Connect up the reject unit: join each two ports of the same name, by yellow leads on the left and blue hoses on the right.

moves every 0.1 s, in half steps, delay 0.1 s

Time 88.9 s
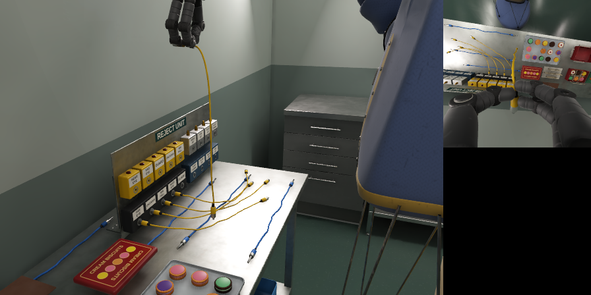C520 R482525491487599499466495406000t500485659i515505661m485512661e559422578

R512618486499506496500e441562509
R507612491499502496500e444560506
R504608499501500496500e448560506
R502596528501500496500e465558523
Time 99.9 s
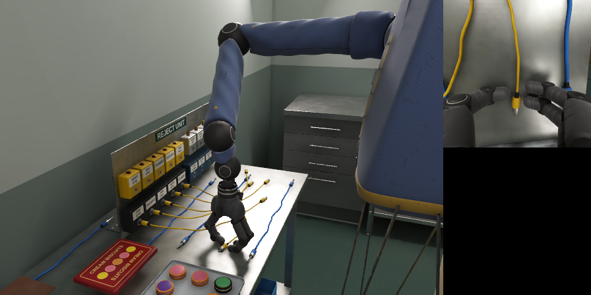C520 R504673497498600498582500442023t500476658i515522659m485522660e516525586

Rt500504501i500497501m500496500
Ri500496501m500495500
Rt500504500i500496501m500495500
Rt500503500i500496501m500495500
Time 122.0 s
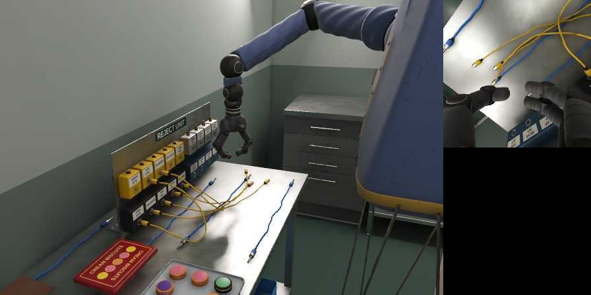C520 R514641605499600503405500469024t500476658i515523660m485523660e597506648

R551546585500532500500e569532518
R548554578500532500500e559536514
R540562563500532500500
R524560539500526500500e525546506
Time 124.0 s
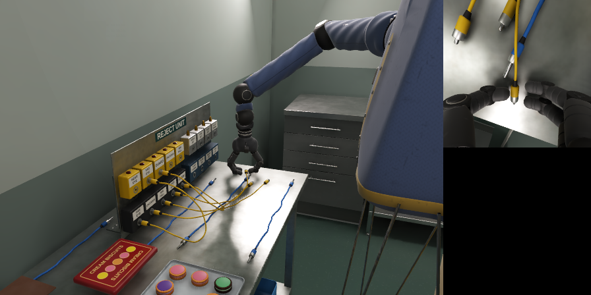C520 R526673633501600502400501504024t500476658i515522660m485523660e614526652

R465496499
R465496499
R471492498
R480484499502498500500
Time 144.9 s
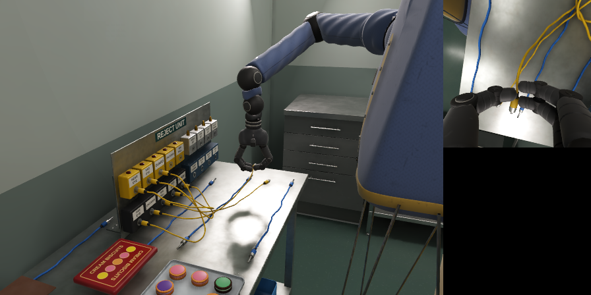C520 R532646584500600503400500509001t500488658i515511659m485513660e601517649

R509432426500434498500
R498430421500434500500
R485426415500436500500e435454471
R464428408502442500500e414446462
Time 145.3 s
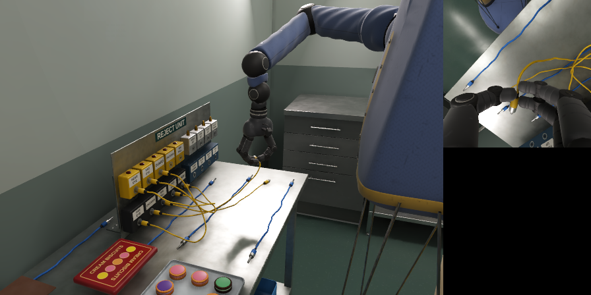C520 R533631568498600503408500460001t500488658i515511659m485513660e592510646

R444432409502448500500e404450452
R423444418500454498500e408460449
R407462433500456498500e416462450
R393486461500456500500e430454452
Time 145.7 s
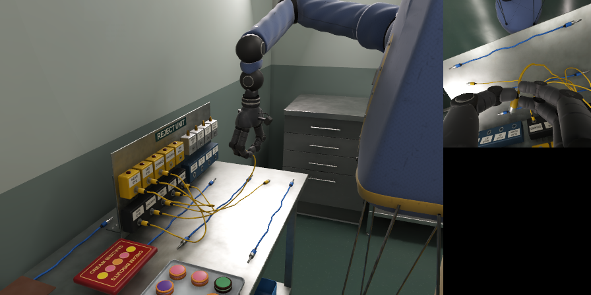C520 R522618550497600504431501427001t500488658i515511659m485513660e571498636

R389508490500458502500e450472463
R391524512498462502500e467504479
R399536525498466502500e474526488
R403540531499472504500e476530489
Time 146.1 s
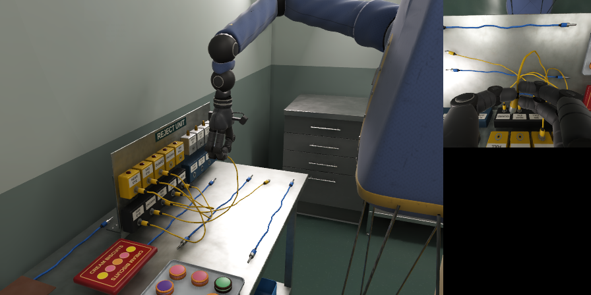C520 R499618546496600503457501410001t500488658i515511659m485513660e557492626

R409542530501478504500e476536491
R419536528501484504500e481546495
R429532527501490504500
R447526522500496502500
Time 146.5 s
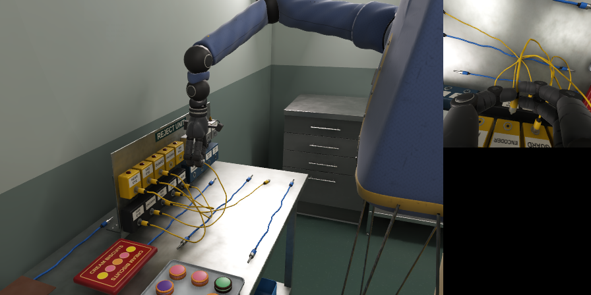C520 R478627552495600501474500403001t500488658i515511659m485513660e550499623

R462520518
R477512511
R487506506
hold
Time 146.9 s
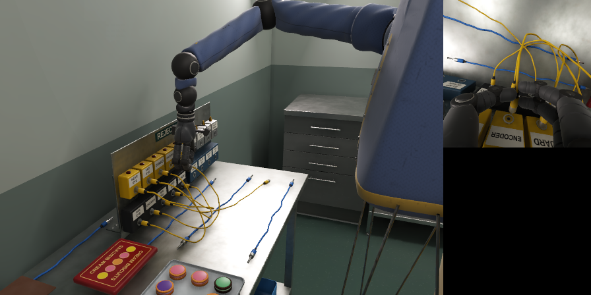C520 R469632556495600501476500403001t500488658i515511659m485513660e547503621

R498500498502500502500
R500498498
hold
hold
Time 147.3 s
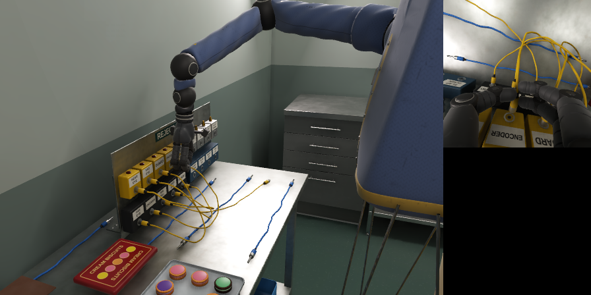C520 R468632557494600502476500403001t500488658i515511659m485513660e547504620

hold
R496498503500498502500
R493500507501498504500
R489500508
R486498504500500502500
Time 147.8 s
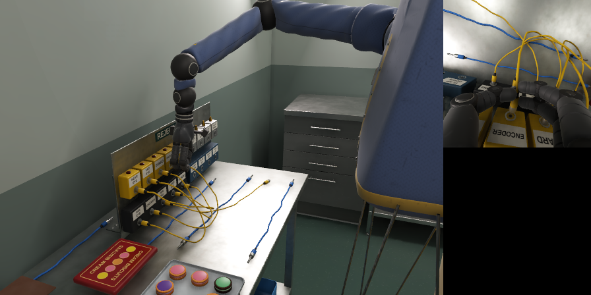C520 R467633558493600502477500403001t500488658i515510659m485513660e547504621

R484496502
R484496504
R484496504
R482498505
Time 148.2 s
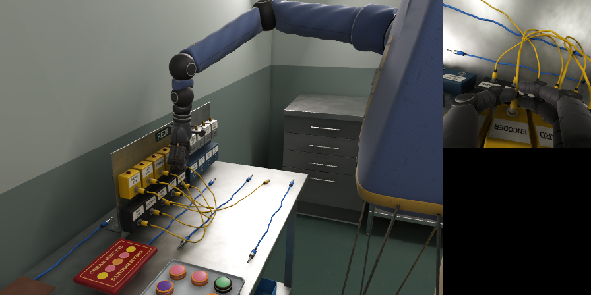C520 R464633559492600502477500403001t500488658i515510659m485513660e547504621

R486498504
hold
R494498501
R502498498e505496503
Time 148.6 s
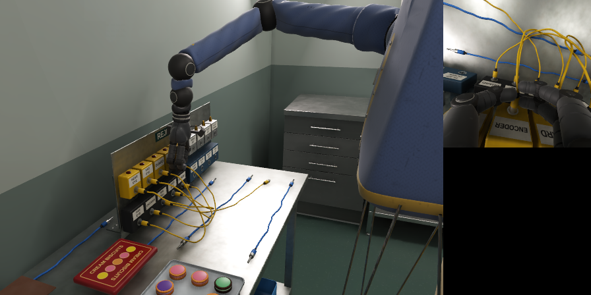C520 R464633560492600502477500403001t500488657i515511659m485513660e546505620

R501498496
hold
hold
R502496498
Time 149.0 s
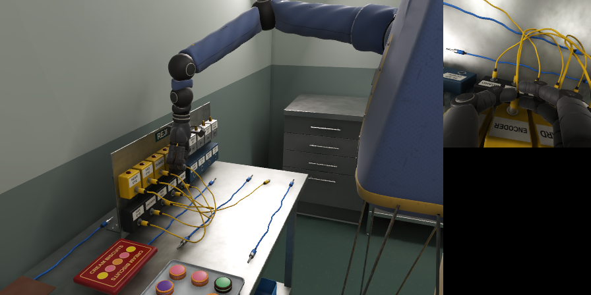C520 R464633559492600502477500403001t500488657i515511659m485513660e546504620

hold
Rt500501499i500500499m500497498
Rt500494500i500507500m500504499
Rt500488502i500511501m500509500
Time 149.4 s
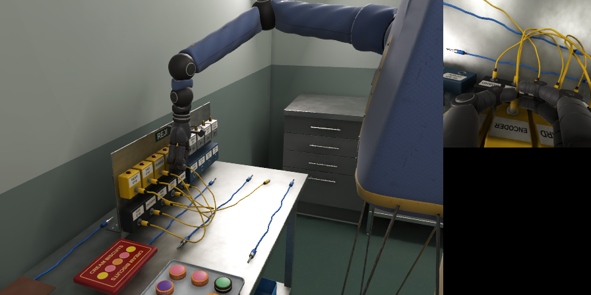C520 R464633559492600502477500403001t500488658i515511659m485513660e547504620

R501494496t500488502i500511501m500509500
R507478495t500493500i500507501
R517458491
R540448482
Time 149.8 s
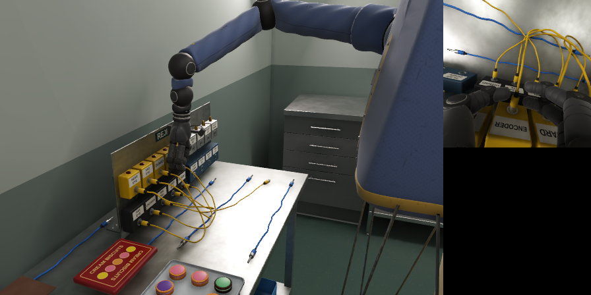C520 R464631559492600502477500403023t500476659i515522660m485522660e547503621

R563448476500504498500i500499500e529472518
R585462487500516498500t500500501e543478528
R596478506500532498500
R598502532497550496500
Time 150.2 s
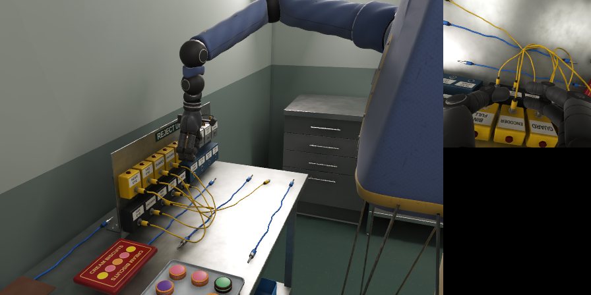C520 R476621556492600502472500404024t500475658i515522660m485523660e554497625

R593516553497562496500
R588526562499566496500e576526549
R586528562500566498500i500501500e577522543
R586530560500568498500
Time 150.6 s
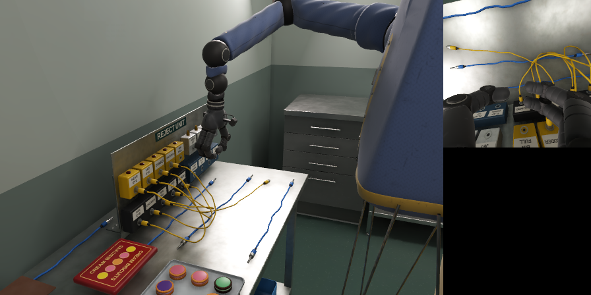C520 R497624566495600503435499424024t500476659i515522660m485523660e570501636

R585534558500566498500
R583540558500568498500
R579546557500568498500e584538534
R577550555500566498500e581536528
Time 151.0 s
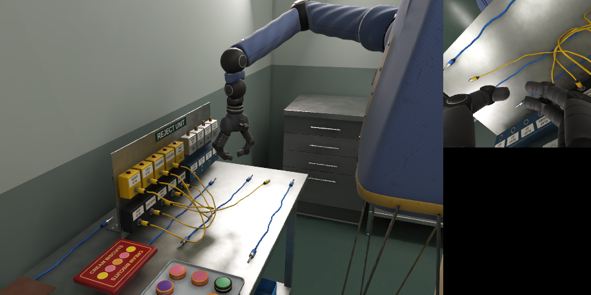C520 R515632580498600504406499465025t500476659i515523660m485523660e588508645

R577550555500566498500e591536529
R579552557500566500500e597538526
R579552555500566500500e598540522
R568558547498566500500e583538516
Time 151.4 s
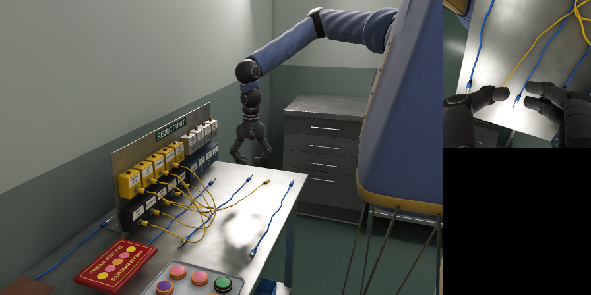C520 R531644593501600504401500514025t500476659i515523660m485523660e607515651

R554566536498564500500e564538507
R533558521500552500500
R515546506500536500500
R504528499500520502500
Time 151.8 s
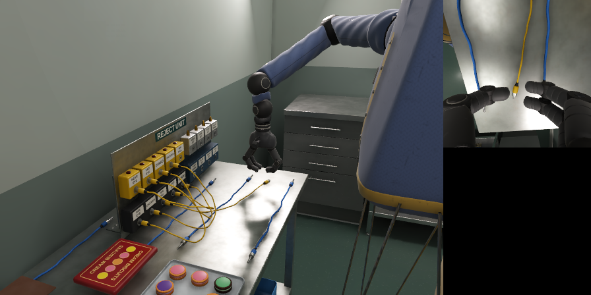C520 R543657601502600502417501556025t500476659i515523660m485523660e620522653

R502512498502510502500
R502502498
R502498498500500500500
hold
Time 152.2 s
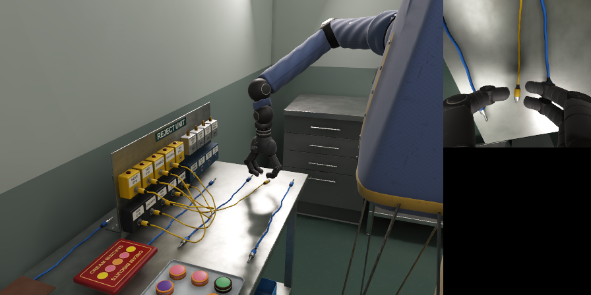C520 R544662602502600502424500565025t500476659i515523660m485523660e620525653

hold
R500516500500502500500
R500534502
R500538502
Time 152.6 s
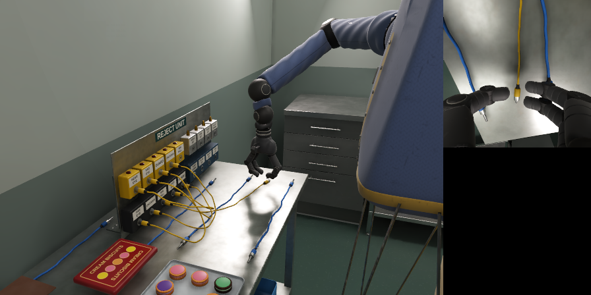C520 R544663602502600502424500565025t500476659i515523660m485523660e620525653

R502534500e494514499
R502530498e490510498
R502522498
R502510498
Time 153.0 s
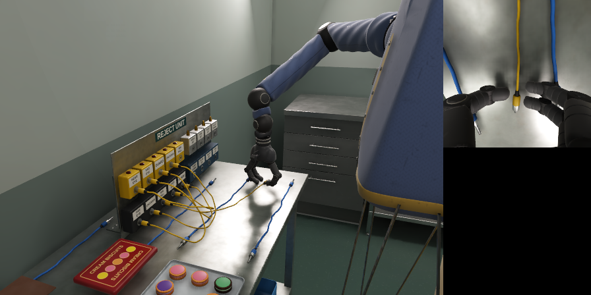C520 R544672603502600502424501565025t500476659i515523660m485523660e617529652

hold
Ri500500501
hold
Rt500504500i500497501m500496500
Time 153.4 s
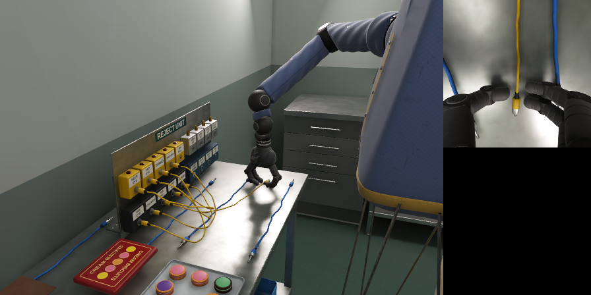C520 R543673603502600502424500565024t500476658i515523659m485523660e617529652

Rt500505500i500496501m500495500
Ri500496501
Rt500503500i500496501m500495500
Rt500503500i500496501m500496500
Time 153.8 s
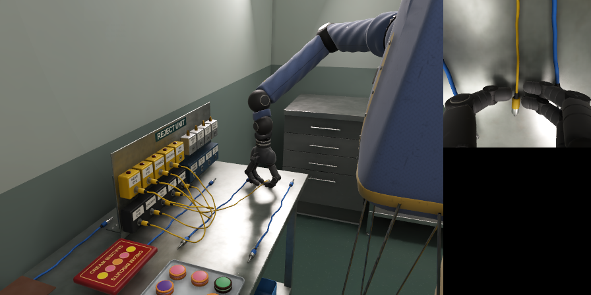C520 R543673603502600502424500565015t500480658i515519659m485518660e617529652

Ri500496501m500496500
Rt500503501i500496501m500496501
Rt500503501i500496501m500496501
Rt500499500i500496501m500501500
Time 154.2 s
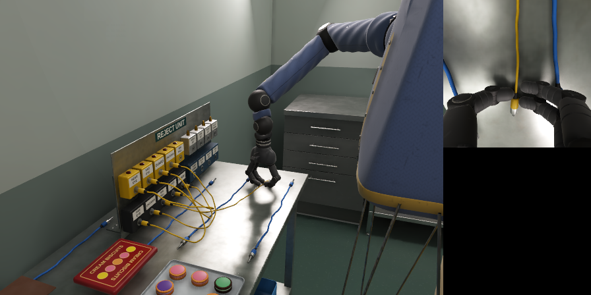C520 R543673603502600502424500565007t500484658i515514659m485514660e617529652

Ri500496501m500501500
Ri500495501
hold
Ri500496500
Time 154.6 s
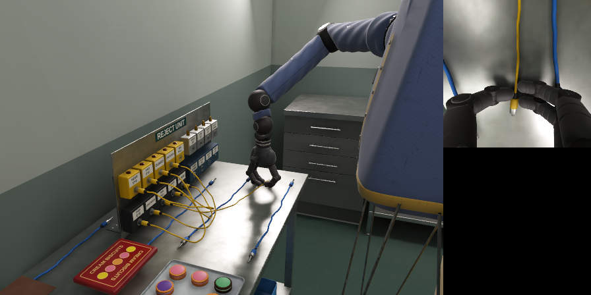C520 R543673603502600502424500565006t500482658i515509659m485514660e617529652

Ri500496500
Ri500496500
Rt500501500i500501501m500499500
Rt500504499i500500499m500498499
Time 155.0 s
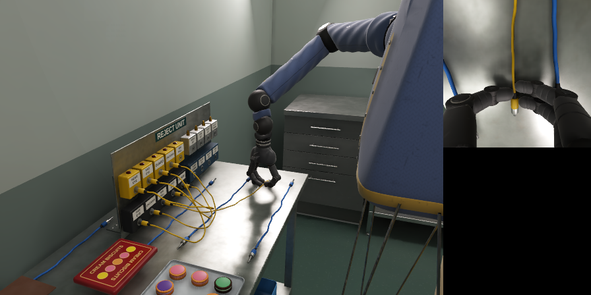C520 R543673603502600502424500565005t500482658i515505659m485514660e617529652

Rt500505498i500499499m500496498
R501498496t500506498i500498499
R502488498
R502474498i500497499m500496499
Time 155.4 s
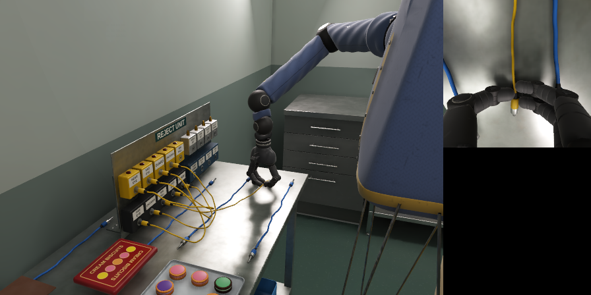C520 R544673603502600502424500565002t500484658i515506659m485513659e617529652

R501454496
R499438496
R500440498i500496499
R502450498e512476502
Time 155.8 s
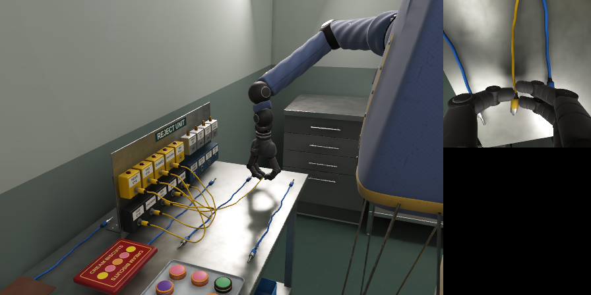C520 R544663603501600502424500565002t500485658i515506659m485513660e620526653

R502472498t500505498m500495498e506486501
R500488498
hold
Ri500496498
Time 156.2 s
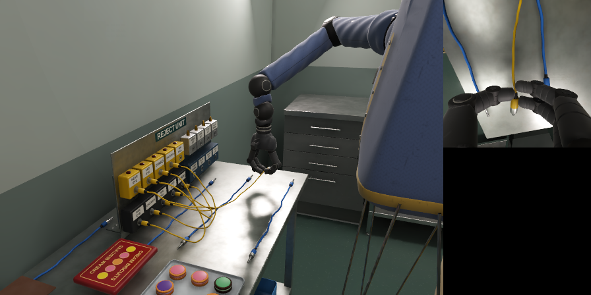C520 R544658603502600502424500565002t500485658i515505660m485513660e622523653

R501496496500498500500t500506497m500494497
R498484486500488500500t500507496i500494497
R494468475500474500500m500493497
R490452463500456500500t500507496
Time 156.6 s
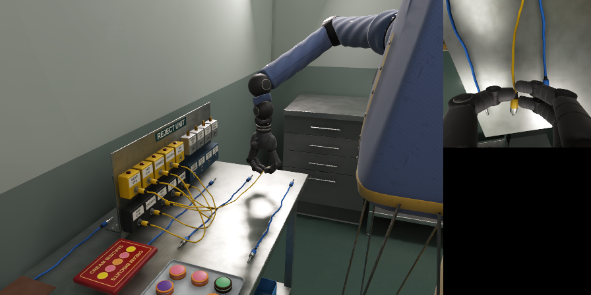C520 R543657601502600502420500560001t500485658i515505660m485512660e621523653

R489440455502444500500
R486434449502438500500
R486434447500438498500e467462495
R486432447500436498500t500508496e469462495
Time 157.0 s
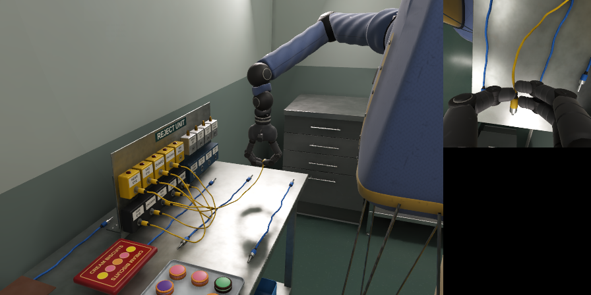C520 R540644592500600503403500522001t500485658i515505660m485512660e616518653

R484432450500438500500e471464492
R480432446500438500500e462464489
R472432446500438498500e454460489
R459432441500438498500i500494497e443462482
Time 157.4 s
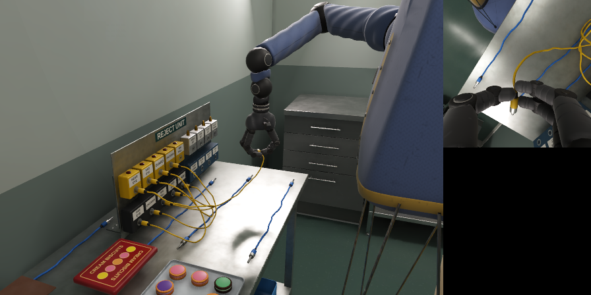C520 R536630581499600503403500476000t500486658i515505660m485512660e608509651

R445432441500440500500e436460477
R427436442500444500500e425458473
R409448447500450500500e414456464
R399472456500454500500e408448453
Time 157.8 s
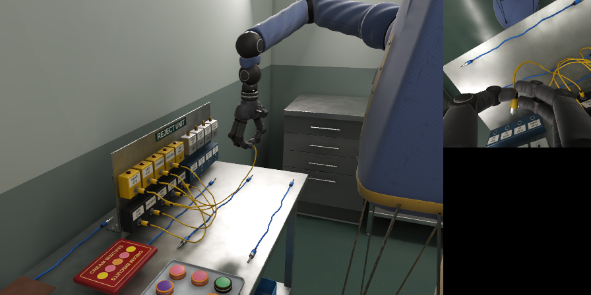C520 R523617569498600503422500437000t500486658i515505660m485512660e592499645

R393494473500456500500e417462456
R396522491500458500500e433498470
R406544506498462502500e448524479
R416552519498470502500e455532480
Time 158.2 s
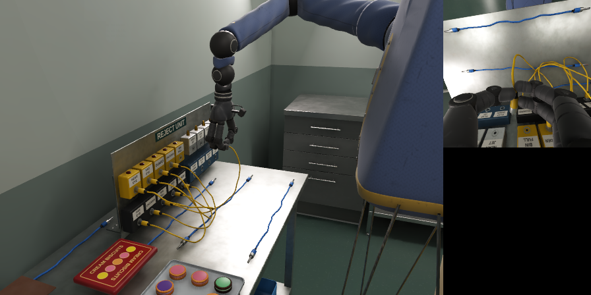C520 R500618565498600502447501415000t500486658i515505660m485512660e573492635

R422550522500478502500e461534486
R426544521500484502500e466544489
R434538520501490504500e472542490
R450528520e481532493
